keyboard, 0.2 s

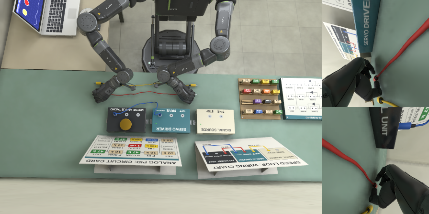R -321 1241 407, -73 63 25, -35 -3 -94, 11, tips 17 29 106, 17 65 107, 6 43 74, -10 40 66, -22 39 60. L 208 1241 403, 74 64 18, -26 3 96, 11, tips 17 -29 107, 18 -66 108, 7 -44 74, -10 -40 66, -22 -39 59. Base. Camera 2066, 3 97 26, 100 -3 0

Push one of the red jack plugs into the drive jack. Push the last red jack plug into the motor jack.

R> d1 f3 x4 index 0 -2 0 L> f3 x4 index 0 2 0
